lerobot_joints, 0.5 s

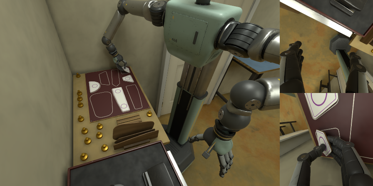R joints 70 91 -128 83 -55 17 112, 108 -608 896, -36 22 -91, 77 -47 -42, 1, tips 0 -10 144, 23 8 147, 0 9 147, -23 9 147. L joints 128 75 -136 127 -77 2 -131, 379 381 1116, -1 0 -100, 0 -100 0, 126, tips 0 76 145, 23 -74 147, 0 -74 147, -23 -74 147. Torso joints 921. Base. Camera 758 417 1676, -47 -57 -67, -78 63 2
{"right_j1.pos": 70.0, "right_j2.pos": 91.1, "right_j3.pos": -128.4, "right_j4.pos": 82.9, "right_j5.pos": -55.1, "right_j6.pos": 16.6, "right_j7.pos": 111.8, "right_grip.pos": 1, "right_thumb_x.pos": 0.0, "right_thumb_y.pos": -9.8, "right_thumb_z.pos": 143.8, "right_index_x.pos": 23.0, "right_index_y.pos": 8.3, "right_index_z.pos": 147.0, "right_middle_x.pos": 0.0, "right_middle_y.pos": 8.6, "right_middle_z.pos": 146.7, "right_ring_x.pos": -23.0, "right_ring_y.pos": 8.6, "right_ring_z.pos": 147.2, "left_j1.pos": 127.7, "left_j2.pos": 74.6, "left_j3.pos": -135.7, "left_j4.pos": 127.5, "left_j5.pos": -77.5, "left_j6.pos": 2.3, "left_j7.pos": -130.7, "left_grip.pos": 100, "left_thumb_x.pos": 0.0, "left_thumb_y.pos": 75.7, "left_thumb_z.pos": 144.9, "left_index_x.pos": 23.0, "left_index_y.pos": -74.1, "left_index_z.pos": 146.5, "left_middle_x.pos": 0.0, "left_middle_y.pos": -74.1, "left_middle_z.pos": 146.5, "left_ring_x.pos": -23.0, "left_ring_y.pos": -74.1, "left_ring_z.pos": 146.5, "t1.pos": 921.5, "forward.pos": 0.0, "left.pos": 0.0, "turn_left.pos": 0.0}

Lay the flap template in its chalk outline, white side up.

{"right_j1.pos": 68.1, "right_j2.pos": 88.3, "right_j3.pos": -129.5, "right_j4.pos": 81.2, "right_j5.pos": -52.1, "right_j6.pos": 17.6, "right_j7.pos": 112.9, "right_grip.pos": 11, "right_thumb_x.pos": 0.0, "right_thumb_y.pos": -18.2, "right_thumb_z.pos": 144.0, "right_index_x.pos": 23.0, "right_index_y.pos": 16.3, "right_index_z.pos": 145.9, "right_middle_x.pos": 0.0, "right_middle_y.pos": 16.4, "right_middle_z.pos": 145.7, "right_ring_x.pos": -23.0, "right_ring_y.pos": 16.4, "right_ring_z.pos": 146.2, "left_j1.pos": 127.7, "left_j2.pos": 74.7, "left_j3.pos": -135.7, "left_j4.pos": 127.6, "left_j5.pos": -77.5, "left_j6.pos": 2.3, "left_j7.pos": -130.7, "left_grip.pos": 100, "left_thumb_x.pos": 0.0, "left_thumb_y.pos": 75.8, "left_thumb_z.pos": 144.9, "left_index_x.pos": 23.0, "left_index_y.pos": -74.1, "left_index_z.pos": 146.5, "left_middle_x.pos": 0.0, "left_middle_y.pos": -74.1, "left_middle_z.pos": 146.5, "left_ring_x.pos": -23.0, "left_ring_y.pos": -74.1, "left_ring_z.pos": 146.5, "t1.pos": 921.5, "forward.pos": -0.1, "left.pos": -0.1, "turn_left.pos": 0.0}
